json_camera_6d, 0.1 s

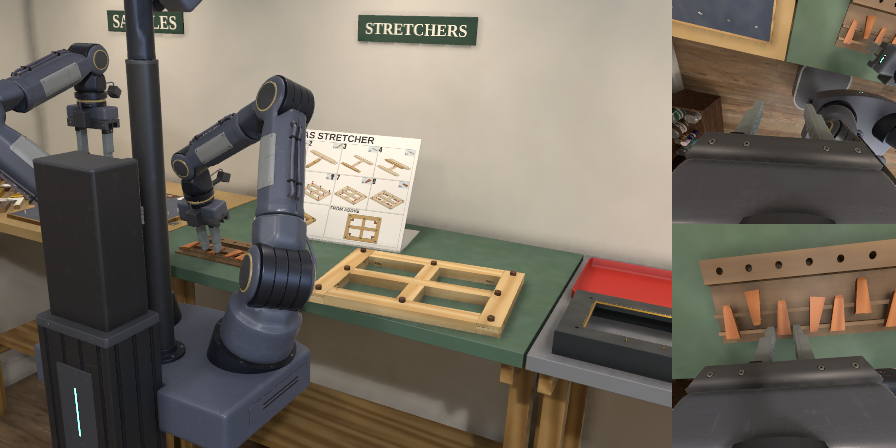R -298 52 1583, 11 86 50, 88 16 -45, 26. L -553 -151 1527, -2 95 30, 92 13 -36, 59. Base. Camera 560, 2 -95 -30
{"right": {"position": [-0.298, 0.052, 1.583], "rotation": [0.465, -0.490, 0.737, 0.879, 0.156, -0.451], "gripper": 0.026}, "left": {"position": [-0.553, -0.151, 1.527], "rotation": [0.387, -0.266, 0.883, 0.922, 0.133, -0.365], "gripper": 0.059}, "base": [0.000, 0.000, 0.000]}

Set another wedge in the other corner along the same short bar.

{"right": {"position": [-0.298, 0.062, 1.585], "rotation": [0.465, -0.489, 0.738, 0.879, 0.155, -0.451], "gripper": 0.026}, "left": {"position": [-0.553, -0.151, 1.528], "rotation": [0.387, -0.265, 0.883, 0.922, 0.133, -0.364], "gripper": 0.059}, "base": [0.000, 0.000, 0.000]}
